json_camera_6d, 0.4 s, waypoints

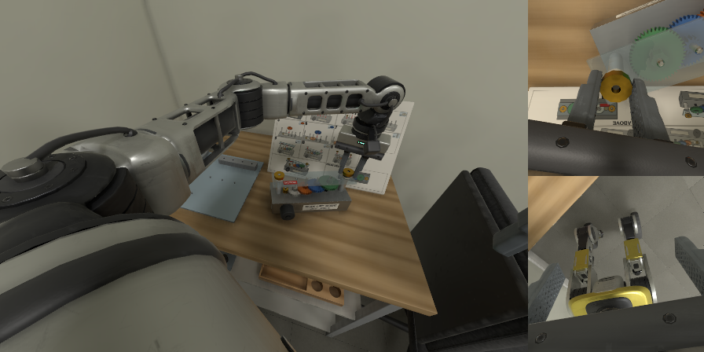R 254 83 118, 0 73 68, 71 48 -52, 110. L 244 -14 506, 0 73 68, -86 -35 37, 29. Base. Head 45 43. Camera 465, 0 -73 -68
{"right": {"position": [0.254, 0.083, 0.118], "rotation": [0.708, -0.481, 0.517, 0.706, 0.484, -0.518], "gripper": 0.110}, "left": {"position": [0.244, -0.014, 0.506], "rotation": [-0.507, 0.585, -0.633, -0.862, -0.345, 0.372], "gripper": 0.029}, "base": [0.000, 0.000, 0.000], "head": [0.786, 0.749]}

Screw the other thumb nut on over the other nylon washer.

{"right": {"position": [0.254, 0.083, 0.119], "rotation": [0.708, -0.480, 0.517, 0.706, 0.483, -0.518], "gripper": 0.110}, "left": {"position": [0.243, -0.013, 0.507], "rotation": [-0.966, 0.176, -0.190, -0.259, -0.658, 0.707], "gripper": 0.039}, "base": [0.000, 0.000, 0.000], "head": [0.784, 0.749]}
